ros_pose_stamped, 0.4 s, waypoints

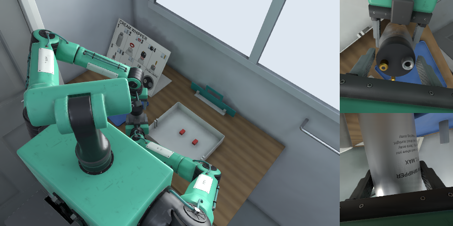R 502 290 107, 69 66 -30, -69 72 0, 79. L 498 287 196, 0 0 -100, -65 76 0, 76. Base. Camera -99 -277 1270, 51 31 -80, 60 -79 7
right_pose: {position: {x: 0.5019, y: 0.2901, z: 0.1074}, orientation: {x: -0.301, y: 0.749, z: 0.219, w: 0.548}}
right_gripper: {position: 0.0795}
left_pose: {position: {x: 0.4976, y: 0.2874, z: 0.1957}, orientation: {x: 0.344, y: -0.939, z: 0.000, w: 0.000}}
left_gripper: {position: 0.0765}
base: {forward: 0.0000, left: 0.0000, turn_left: 0.000}

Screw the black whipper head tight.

right_pose: {position: {x: 0.5019, y: 0.2902, z: 0.1073}, orientation: {x: -0.302, y: 0.750, z: 0.218, w: 0.547}}
right_gripper: {position: 0.0689}
left_pose: {position: {x: 0.4977, y: 0.2884, z: 0.1955}, orientation: {x: 0.036, y: -0.999, z: -0.001, w: -0.002}}
left_gripper: {position: 0.0566}
